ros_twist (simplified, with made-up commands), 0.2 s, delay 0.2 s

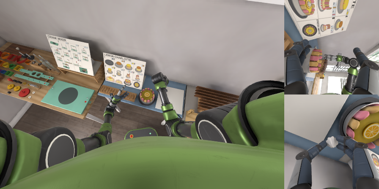R 502 -234 127, 10 4 -99, -21 98 2, 23, tips 0 -20 145, 12 20 147, -12 20 146. L 511 82 152, 66 -75 1, 0 1 100, 116, tips 0 67 146, 12 -66 147, -12 -65 147. Base. Camera 93 -8 933, 41 -6 -91, -14 -99 0

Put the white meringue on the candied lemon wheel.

right_twist: {linear: {x: -0.042, y: 0.188, z: -0.006}, angular: {x: 0.00, y: 0.03, z: 0.35}}
right_gripper: {position: 0.008}
right_thumb: {thumb_x: 0.000, thumb_y: 0.000, thumb_z: 0.000}
right_index: {index_x: 0.000, index_y: 0.000, index_z: 0.000}
right_middle: {middle_x: 0.000, middle_y: 0.000, middle_z: 0.000}
left_twist: {linear: {x: 0.000, y: 0.000, z: 0.000}, angular: {x: 0.00, y: 0.00, z: 0.00}}
left_gripper: {position: 0.116}
left_thumb: {thumb_x: 0.000, thumb_y: 0.000, thumb_z: 0.000}
left_index: {index_x: 0.000, index_y: 0.000, index_z: 0.000}
left_middle: {middle_x: 0.000, middle_y: 0.000, middle_z: 0.000}
cmd_vel: {linear: {x: 0.000, y: 0.000}, angular: {z: 0.00}}
